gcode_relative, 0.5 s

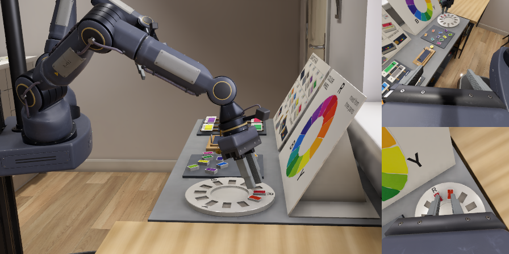R 559 -583 53, 26 -26 -93, -71 -70 0, 26. L 429 48 233, 13 -72 -68, -99 -13 -5, 110. Camera 234 -1562 453, 18 95 -25, 98 -19 -4

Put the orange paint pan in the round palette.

T1 G91 G1 X22.0 Y101.6 Z17.2 A0.0 B0.1 C19.4 S25.8
